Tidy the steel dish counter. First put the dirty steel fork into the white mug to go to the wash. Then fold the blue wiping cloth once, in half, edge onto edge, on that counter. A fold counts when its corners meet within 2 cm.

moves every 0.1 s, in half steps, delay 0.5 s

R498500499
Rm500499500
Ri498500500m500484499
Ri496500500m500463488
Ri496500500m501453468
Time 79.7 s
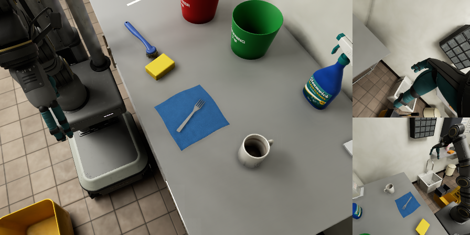C562 R445615309500600500540500408080t513490603i518589604m503590605e408633369

Ri497500500m502464463
Rm501484473
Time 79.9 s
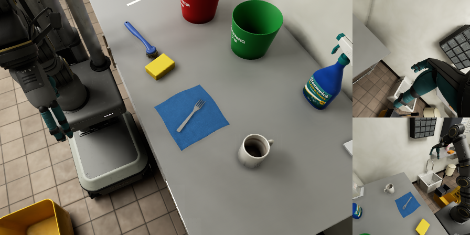C562 R445615309500600500540500408080t513490603i518589604m503590605e408633369

Rm501496488
Rm500499494
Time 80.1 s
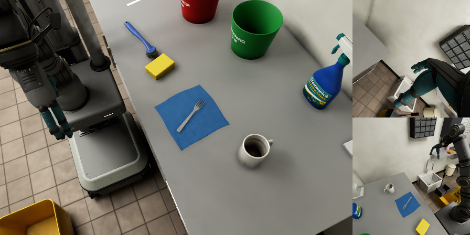C562 R445615309500600500540500408080t513490603i517589604m503580605e408632369

Rm500500496
R507506503500498500500t500506501i500495501m500500497
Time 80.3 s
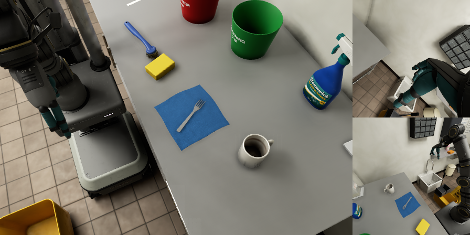C562 R445615309500600500540500408065t513490603i514589604m504545585e407632369

R518522513500496500500t500509500i500490498
R530538524500492500500t500512495i500487493
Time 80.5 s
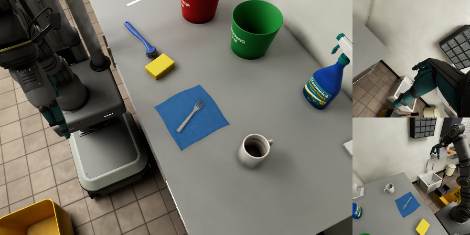C562 R445615309500600500540500408061t513490603i513589604m505537568e407632369

R545560540500488500500t500513488i500487486
R559580552498484499500t500511487i500489489
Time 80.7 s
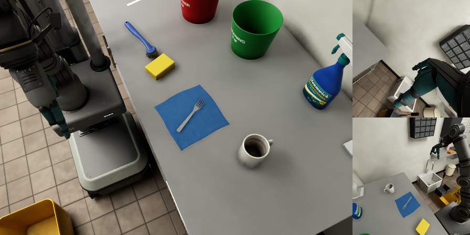C562 R445615309500600500540500408060t513489603i513589604m505537565e407632369

R571592561499480497500t500511491i500490494
R574600566499480497500t501511496i501490499
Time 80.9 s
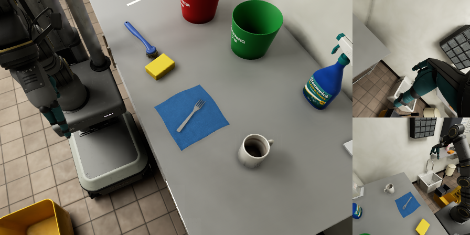C562 R446616310500600500540500408056t513493604i513585605m505537563e407632370

R575602567500478500500t501510499i501490500
R575602567500480500500t501509500i501495500
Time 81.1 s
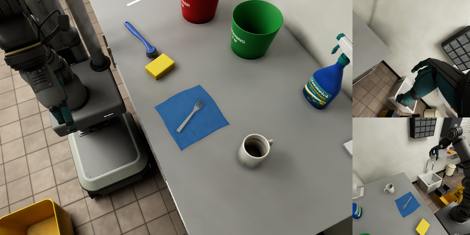C562 R449619312500600500542500409042t513501602i513575600m505537562e404629376

R576602565500480500500t500503500i500498499
R578600566501480498500t500504498i501492497m500500498
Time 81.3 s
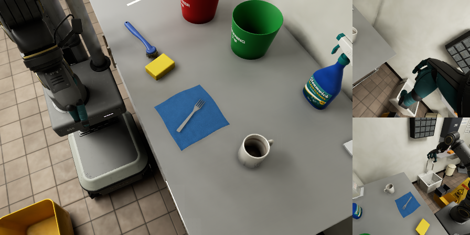C562 R454625316500600500546500411031t513508593i513568592m505537562e400627383

R578600566501478498500t500497499i500498500m501500500
R576600565501478498500t500501500m500500501
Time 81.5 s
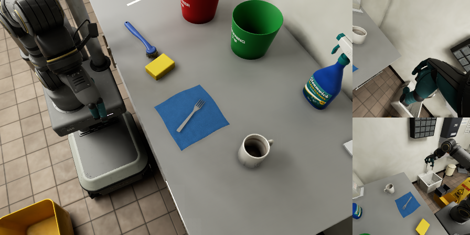C562 R460633321501600499551499414021t513515591i514562592m505537562e396626389

R576600565498478499500t501506498i501495498m500500499
R575600567498480499500t500501500i500501500m499500500
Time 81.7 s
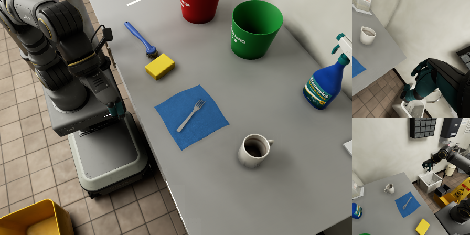C562 R466641327500600499556499417015t514520591i514558592m505537562e394625393

R575600567501480498500t500500501
R575600567501480498500t500498501m500500501
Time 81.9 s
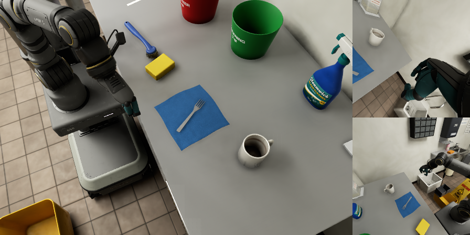C562 R473649332501600499561499420011t514522590i515555590m505537561e393625395

R576600565501480498500
R576598565501480498500
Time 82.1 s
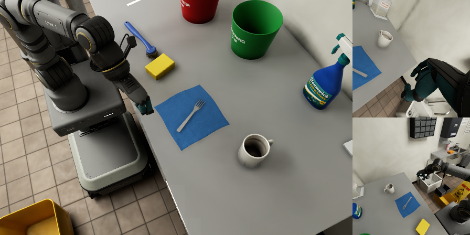C562 R479658337501600499565499424012t514521590i514555591m505537562e393625396

R566586557500482500500
R553568546501484498500
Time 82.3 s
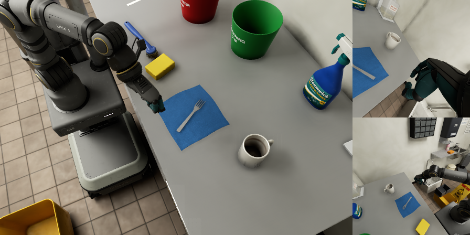C562 R485666343501600498569498428009t514523590i515554590m505536561e394625395

R532542529
R516522515
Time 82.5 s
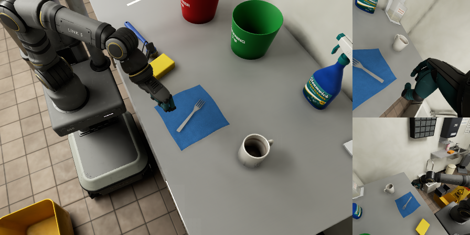C562 R491674348501600499573498432011t514522591i515556591m505536562e396625394

hold
hold
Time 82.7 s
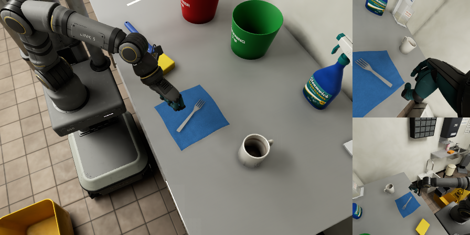C562 R498682353502600499577498436011t514522590i515556591m505536562e399626392

R499498497
hold
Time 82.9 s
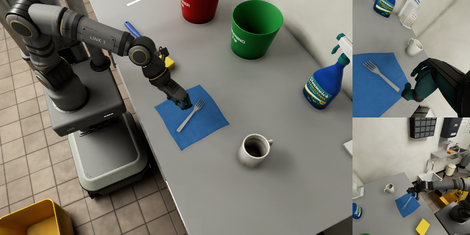C562 R502687357502600499580498440011t514522590i515556591m505536562e403626390

hold
hold
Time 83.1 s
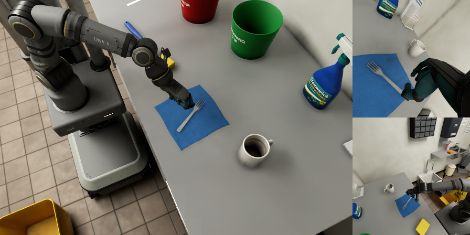C562 R503689358502600499580498440011t514522590i515556591m505536562e404627389

R498496495
hold
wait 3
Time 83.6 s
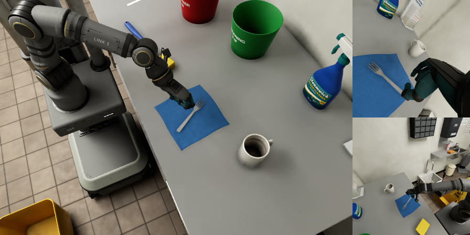C562 R503689358502600499580498441011t514522590i515556591m505536562e404627389

R499522491
R500546483
R502578471
